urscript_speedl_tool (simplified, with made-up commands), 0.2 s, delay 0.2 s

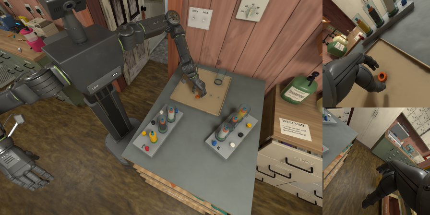R -402 477 111, 0 100 0, 75 0 -67, 81, tips 13 -10 103, 18 89 104, 3 90 105, -11 90 102, -24 88 86. L 217 754 640, 0 100 0, -85 0 53, 44, tips 12 -11 104, 20 -67 105, 5 -68 105, -8 -34 56, -18 -33 50. Base. Camera 1651, -3 81 58, 100 4 0

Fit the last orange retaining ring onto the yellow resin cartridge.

right: speedl(in_tool([0.000, 0.000, 0.000, 0.00, 0.00, 0.00]), a=5)
right: rq_move(0)
right: set_thumb([0.000, 0.000, 0.000])
right: set_index([0.000, 0.000, 0.000])
right: set_middle([0.000, 0.000, 0.000])
right: set_ring([0.000, 0.000, 0.000])
right: set_little([0.000, 0.000, 0.000])
left: speedl(in_tool([0.004, 0.000, 0.027, 0.00, 0.00, 0.00]), a=5)
left: rq_move(161)
left: set_thumb([0.000, -0.010, 0.000])
left: set_index([0.000, 0.018, 0.000])
left: set_middle([0.000, 0.016, 0.000])
left: set_ring([0.000, 0.000, 0.000])
left: set_little([0.000, 0.000, 0.000])
set_base([0.000, 0.000, 0.00])
